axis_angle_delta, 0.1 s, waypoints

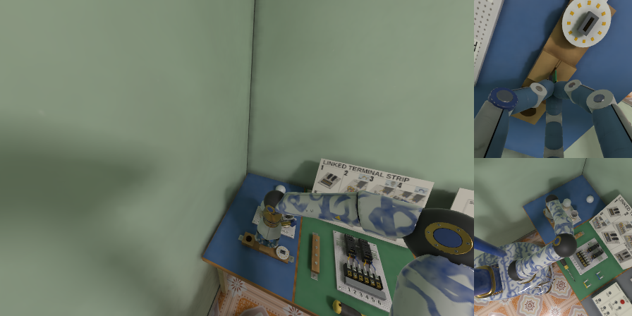R 334 309 64, 0 0 -100, -96 -28 0, 0, tips 0 -7 146, 4 5 146, -6 5 145. Base. Camera 9 205 723, 63 50 -59, 62 -78 0

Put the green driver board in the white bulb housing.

position: 0.0 0.0 3.4; rotation: -0.72 0.31 0.62 0.1; gripper: 1.6; thumb: 0.0 2.0 -1.2; index: -2.1 -1.5 -1.7; middle: 2.0 -1.3 -1.6
base: 0.0 0.1 0.0
